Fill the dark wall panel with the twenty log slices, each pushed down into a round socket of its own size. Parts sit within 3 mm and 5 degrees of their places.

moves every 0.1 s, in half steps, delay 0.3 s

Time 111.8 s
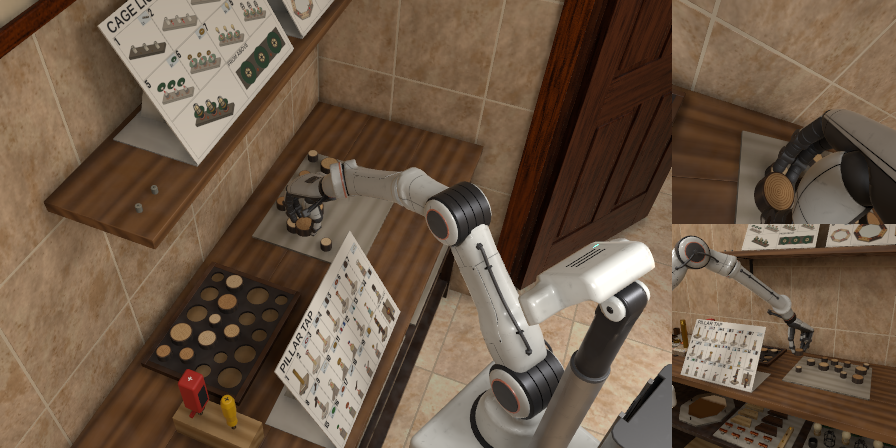C548 R475852568498600503436497577045t522532677i533599678m508598678r486558581l469559573e555739471

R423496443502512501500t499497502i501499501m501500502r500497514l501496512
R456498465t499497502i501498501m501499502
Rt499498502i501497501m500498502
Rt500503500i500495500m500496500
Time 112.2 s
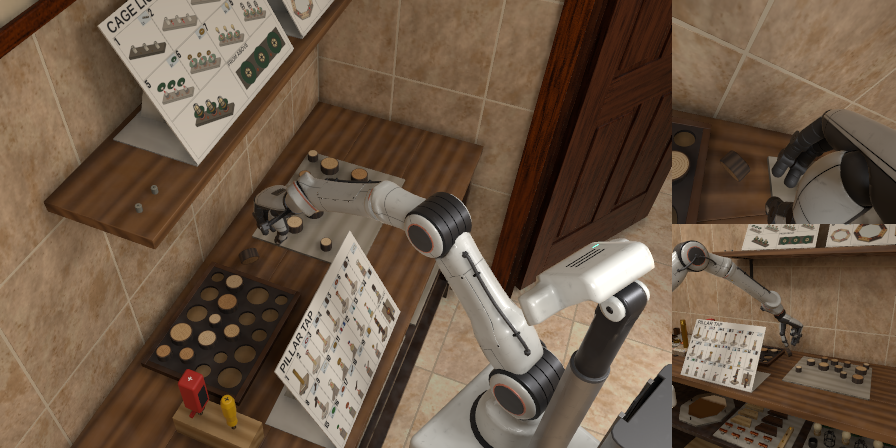C548 R455852556498600503442497581023t522546674i533592677m508589676r486560580l469559572e546741465

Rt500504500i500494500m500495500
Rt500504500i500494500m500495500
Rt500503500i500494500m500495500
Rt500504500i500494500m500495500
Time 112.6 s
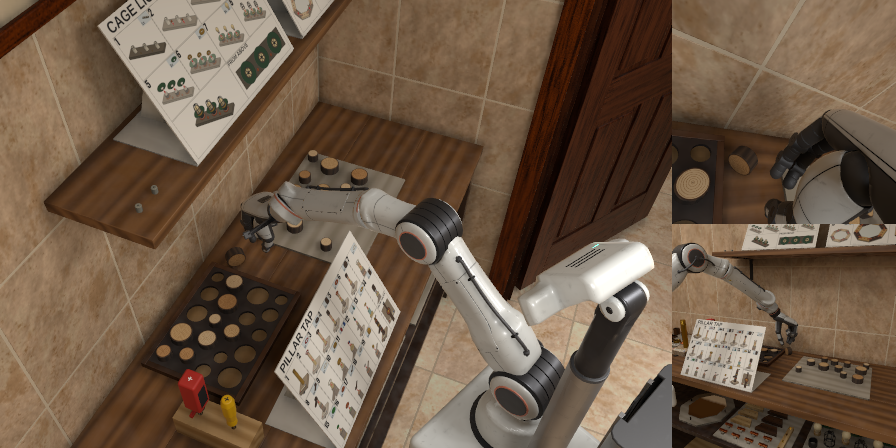C548 R449852552498600503444497583022t521545676i534588678m509587678r486557594l470555584e543742463

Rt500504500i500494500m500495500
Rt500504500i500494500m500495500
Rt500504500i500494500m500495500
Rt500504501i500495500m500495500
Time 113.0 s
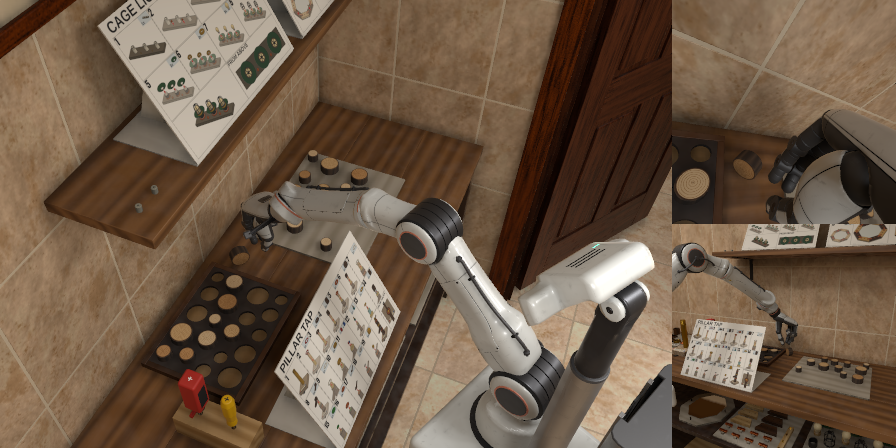C548 R449852552498600503444497583010t521549676i534581678m509580678r486557594l470555584e543742463

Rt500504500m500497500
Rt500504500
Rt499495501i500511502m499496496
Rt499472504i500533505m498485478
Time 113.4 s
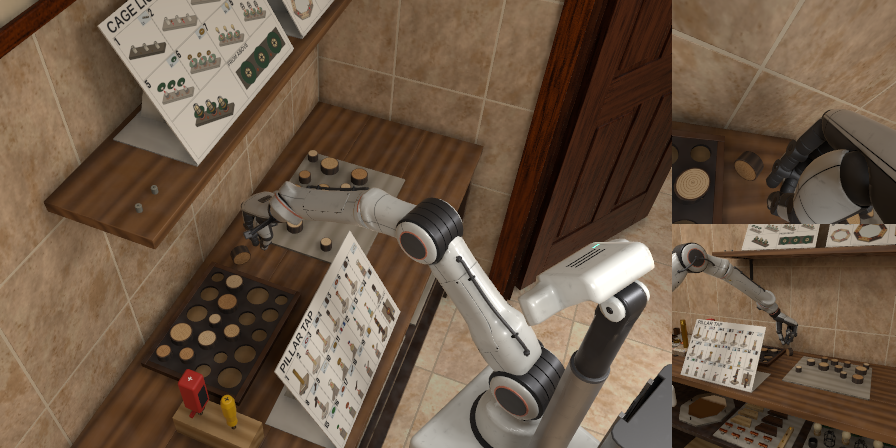C548 R449852552498600503444497583000t522554677i534574679m509574678r486557594l470555584e543742463

Rt500456504i494558502m498481451
Rt501443498i489556497m500492439
Ri490539494m502504454
Rt500471494i492521494
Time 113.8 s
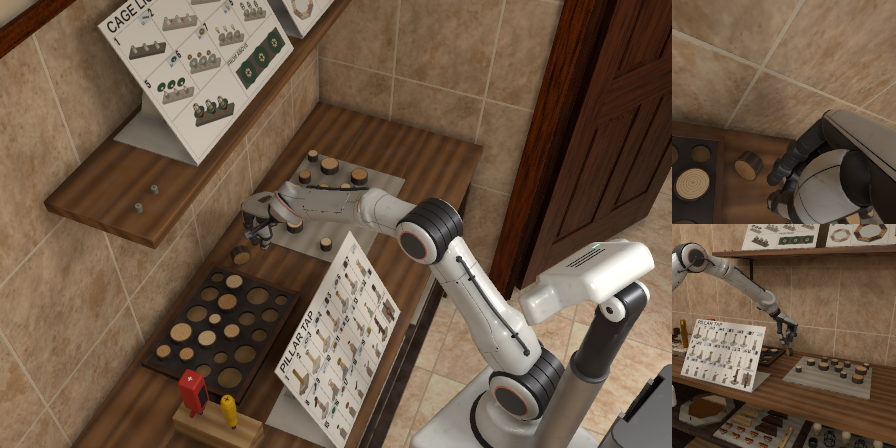C548 R449852552498600503444497583018t521540680i535595683m507562663r486557594l470555584e543742463

Rm501504493
Ri498503499
hold
Rt500499500
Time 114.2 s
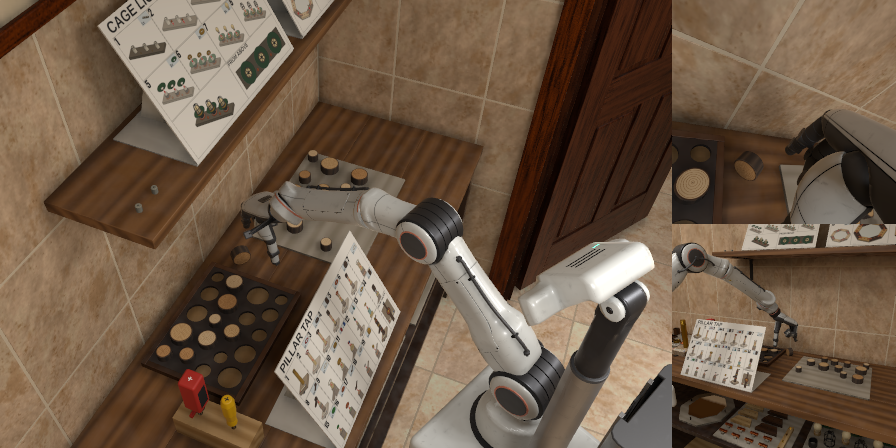C548 R449852552498600503444497583090t522492677i523645678m509561608r486557594l470555584e543742463

R501498498t500507501i500499500
R498500499502494497500t500514502i500494502
R494502498504484493500t500517501i500489501
R489506498507476493500t500513500i500485501
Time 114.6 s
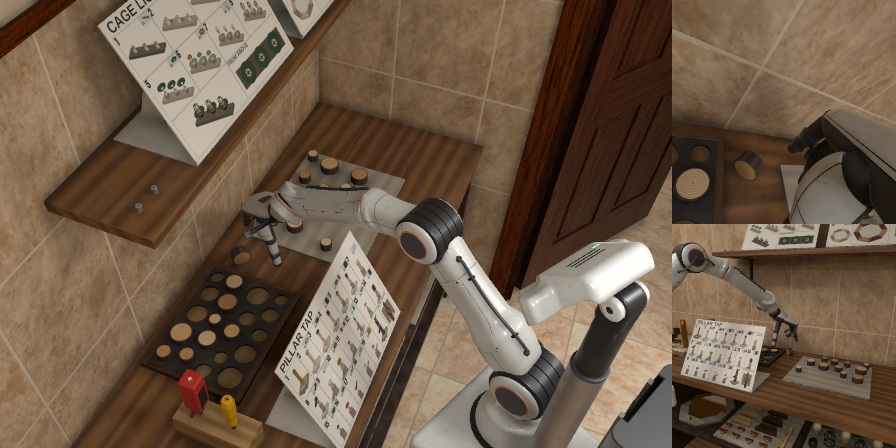C548 R449852552498600503444497583100t521484675i521648676m509562606r486557594l470555584e543742463

R487506498508470491500t500511500i500488500
R487508498509466489500t500512500i500490500
R487508498510466492500t500515500i500488500
R488508497512466493500t500513500i500488500
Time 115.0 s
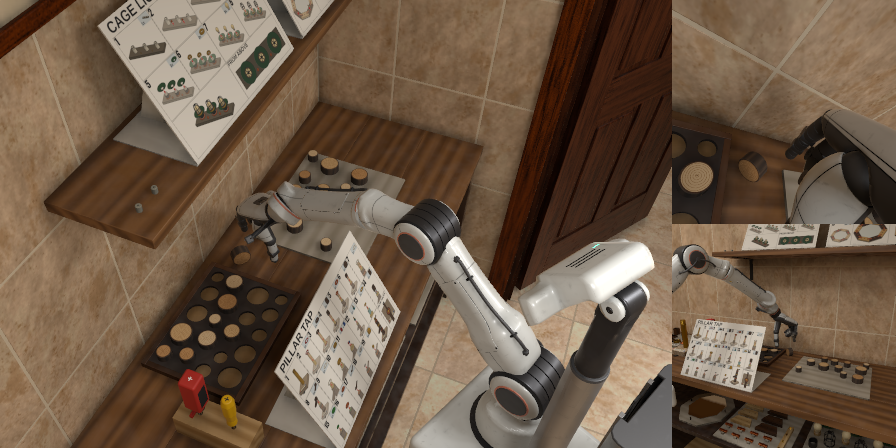C548 R447853552504600508431497572071t521504676i521632678m509562606r486557594l470555584e541744464

R489508498512466493500t500510500i500489500
R489508498512466493500t500502500i500488500
R489508498511466495500t500501500i500495500
R488508497512466496500t500502500i500495500
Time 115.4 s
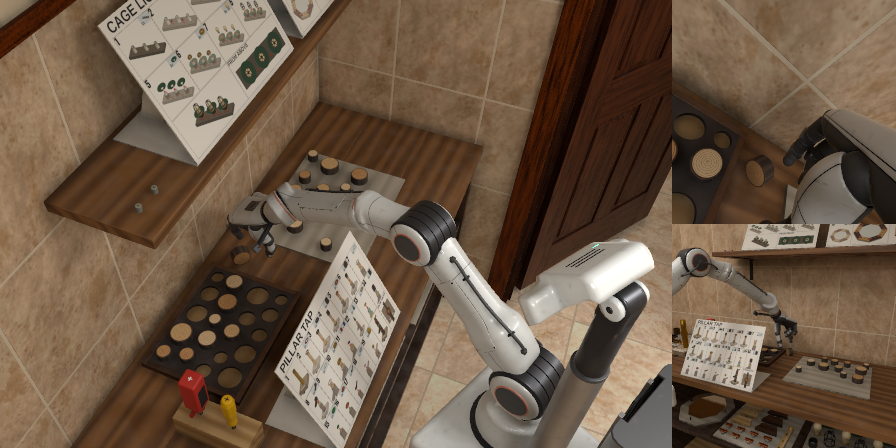C548 R445855552507598517416497554050t521519677i521619678m509562606r486557594l470555584e540746465

R489508498514466497500
R489510498513466499500t500501500i500497500
R491510499513468499500t500505499i500493499m500500497r500501498l501501498
R491510499512468501500t500501500i500499500m500499500r500501500l501500500
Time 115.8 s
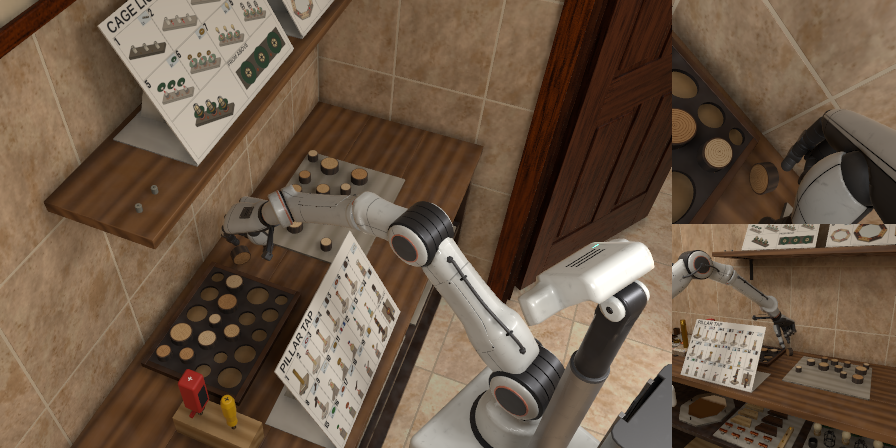C548 R442857552507596529405497530043t521522677i521611678m509562606r486557594l470555584e540748466

R492510497513468502500m500500501r500500501l500500501
R496512499513468502500
R496512499513468502500
R498514499512466503500
